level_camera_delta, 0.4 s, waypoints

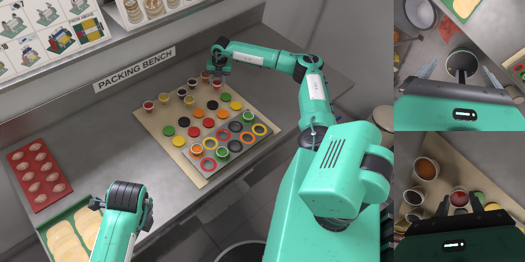R 126 1017 1066, 0 100 -1, 100 0 -9, 48. L -133 822 278, 0 100 0, 35 0 94, 110. Base. Camera 1083, 2 80 60, 100 -3 0

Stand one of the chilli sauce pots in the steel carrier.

R513478340500500500494 L500500499500500500500 B500500500
